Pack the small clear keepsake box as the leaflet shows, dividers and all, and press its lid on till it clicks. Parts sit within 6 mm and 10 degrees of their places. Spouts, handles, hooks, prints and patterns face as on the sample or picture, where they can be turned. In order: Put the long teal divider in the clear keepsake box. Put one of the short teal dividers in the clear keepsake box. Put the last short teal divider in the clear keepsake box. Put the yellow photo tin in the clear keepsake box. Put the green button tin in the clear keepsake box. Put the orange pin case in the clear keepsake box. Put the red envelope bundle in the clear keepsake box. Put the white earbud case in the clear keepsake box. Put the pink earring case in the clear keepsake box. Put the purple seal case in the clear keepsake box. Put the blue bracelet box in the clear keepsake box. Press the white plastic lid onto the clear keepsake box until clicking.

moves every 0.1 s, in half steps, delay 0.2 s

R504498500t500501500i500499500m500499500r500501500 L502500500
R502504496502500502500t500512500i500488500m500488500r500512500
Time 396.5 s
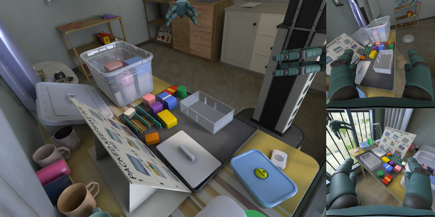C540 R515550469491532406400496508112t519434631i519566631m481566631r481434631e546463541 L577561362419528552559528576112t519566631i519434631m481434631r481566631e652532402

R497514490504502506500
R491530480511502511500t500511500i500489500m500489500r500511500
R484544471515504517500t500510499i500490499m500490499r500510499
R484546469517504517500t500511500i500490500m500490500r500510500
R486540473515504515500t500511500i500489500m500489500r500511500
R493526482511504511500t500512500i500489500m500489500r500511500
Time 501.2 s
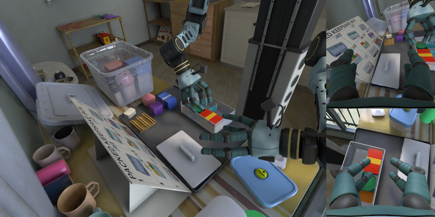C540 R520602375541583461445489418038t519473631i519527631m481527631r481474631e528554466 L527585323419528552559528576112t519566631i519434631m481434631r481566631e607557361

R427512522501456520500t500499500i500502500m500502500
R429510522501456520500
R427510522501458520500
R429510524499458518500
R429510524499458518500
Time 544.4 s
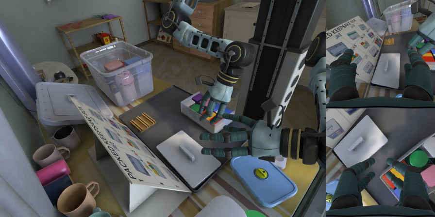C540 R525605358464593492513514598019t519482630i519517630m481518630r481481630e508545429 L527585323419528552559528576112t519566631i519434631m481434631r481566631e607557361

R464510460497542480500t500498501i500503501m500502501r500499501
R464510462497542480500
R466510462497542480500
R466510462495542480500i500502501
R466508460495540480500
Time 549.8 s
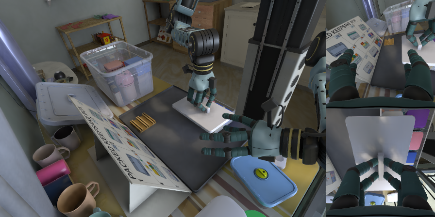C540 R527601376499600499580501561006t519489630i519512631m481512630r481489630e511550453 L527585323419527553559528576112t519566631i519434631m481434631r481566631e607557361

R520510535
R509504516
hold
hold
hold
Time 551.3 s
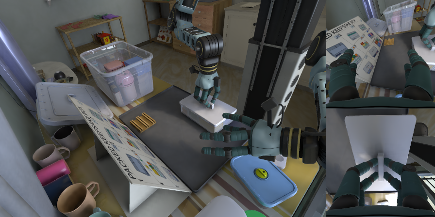C540 R532609386500600499579500561006t519490630i519512630m481512630r481490630e512550460 L527585324419527552559528576112t519566631i519434631m481434631r481566631e606556361

R500524502502500500500
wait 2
R500516502
R500510502
R500502502
R500494502
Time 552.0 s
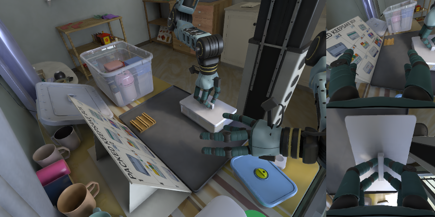C540 R532609386500600500579500561006t519490630i519512630m481512630r481490630e512550459 L527585324419528552559528576112t519566631i519434631m481434631r481566631e606557361

R500488502
R500486502e504500504
R502486502
hold
R502490502
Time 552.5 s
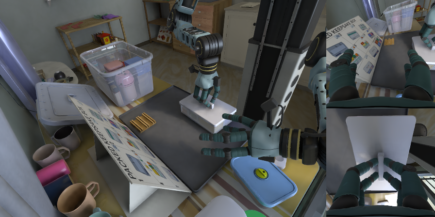C540 R532608386501600500579499561006t519489630i519512631m481512630r481489630e513550460 L527585323419528552559528576112t519566631i519434631m481434631r481566631e607557361

hold
hold
hold
R502500500t500515492i500476487m500477488r500523487
R502504500t500505498i500491497m500492497r500508497
Rt500499500i500501500m500501500r500499500
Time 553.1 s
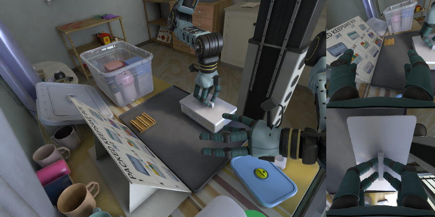C540 R532607386501600500579499561006t519489630i519512631m481512630r481489630e513550460 L527585323419528552559528576112t519566631i519434631m481434631r481566631e607557361

Rt500497500i500503500m500503500r500497500
Rt500495500i500505500m500505500r500495500
Rt500493500i500507500m500507500r500492500
Rm500505500r500494500
Ri500503500
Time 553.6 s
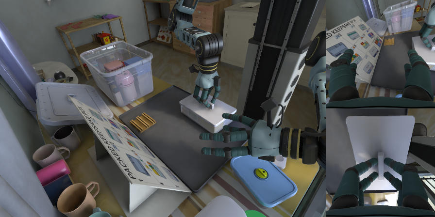C540 R532608386500600500579500561017t519484630i519517631m481517631r481484631e513550460 L527585323419528552559528576112t519566631i519434631m481434631r481566631e607556361

Ri500501500r500498500
hold
hold
R502488502t500487500i500512500m500512500r500487500
R500476502i500513500m500513500
R500454502
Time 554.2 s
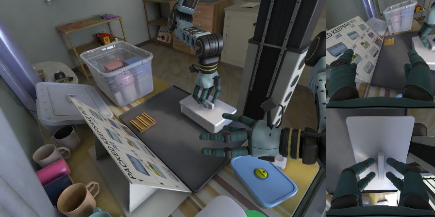C540 R532607386500600500579500561028t519478631i519522631m481522631r481478631e513550460 L527585323419528552559528576112t519566631i519434631m481434631r481566631e607557361

R500438504t500496500
R505418518m500502500
R508406536
R511406559
R512418573
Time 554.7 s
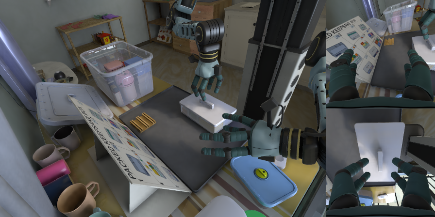C540 R532594388500600499579500561050t519467631i519533631m481533631r481467631e510549461 L527585323419527553559528576112t519566631i519434631m481434631r481566631e607557361

R510438570
R509456554e498490536
R506476530
R503490514
hold
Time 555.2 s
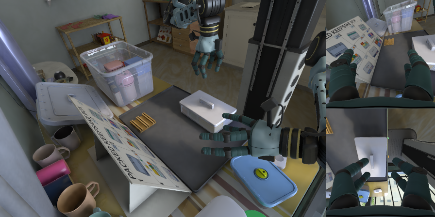C540 R534580401500600499579500561050t519467631i519533631m481533631r481467631e509546470 L527585324419528552559528576112t519566631i519434631m481434631r481566631e607557361

hold
hold
hold
hold
hold
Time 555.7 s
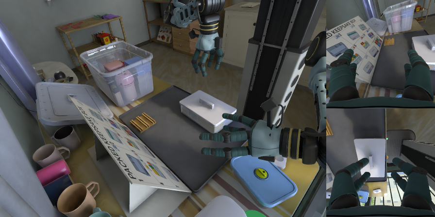C540 R534580401500600500579500561050t519467631i519533631m481533631r481467631e509546470 L527585323419528552559528576112t519566631i519434631m481434631r481566631e607557361

hold
hold
hold
hold
hold
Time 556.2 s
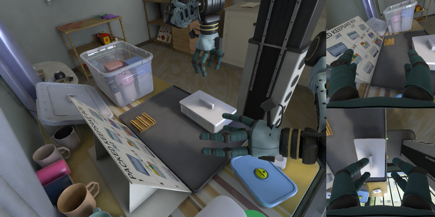C540 R534580401500600500579500561050t519467631i519533631m481533631r481467631e509546470 L527585323419528552559528576112t519566631i519434631m481434631r481566631e607557361

done
